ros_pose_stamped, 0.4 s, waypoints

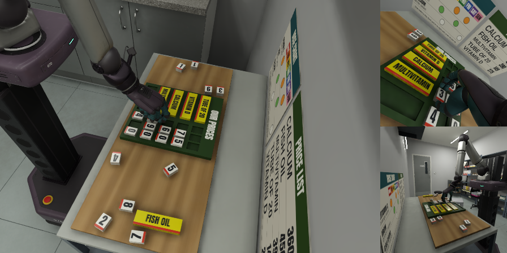R 453 -20 47, 0 0 -100, 100 0 0, 34, tips 15 23 124, 24 72 125, 7 72 125, -10 40 65, -21 39 59. Base. Camera 642 -515 682, -8 61 -79, 97 22 7
pose: {position: {x: 0.4532, y: -0.0200, z: 0.0470}, orientation: {x: 0.709, y: 0.706, z: 0.000, w: 0.000}}
gripper: {position: 0.0342}
thumb: {thumb_x: 0.0153, thumb_y: 0.0225, thumb_z: 0.1243}
index: {index_x: 0.0238, index_y: 0.0717, index_z: 0.1253}
middle: {middle_x: 0.0066, middle_y: 0.0718, middle_z: 0.1254}
ring: {ring_x: -0.0096, ring_y: 0.0401, ring_z: 0.0651}
little: {little_x: -0.0214, little_y: 0.0389, little_z: 0.0589}
base: {forward: 0.0000, left: 0.0000, turn_left: 0.000}

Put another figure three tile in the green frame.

pose: {position: {x: 0.4518, y: -0.0192, z: 0.0699}, orientation: {x: 0.708, y: 0.706, z: 0.000, w: 0.000}}
gripper: {position: 0.0392}
thumb: {thumb_x: 0.0153, thumb_y: 0.0189, thumb_z: 0.1239}
index: {index_x: 0.0241, index_y: 0.0734, index_z: 0.1253}
middle: {middle_x: 0.0066, middle_y: 0.0737, middle_z: 0.1255}
ring: {ring_x: -0.0097, ring_y: 0.0401, ring_z: 0.0656}
little: {little_x: -0.0213, little_y: 0.0390, little_z: 0.0596}
base: {forward: 0.0000, left: -0.0001, turn_left: 0.000}
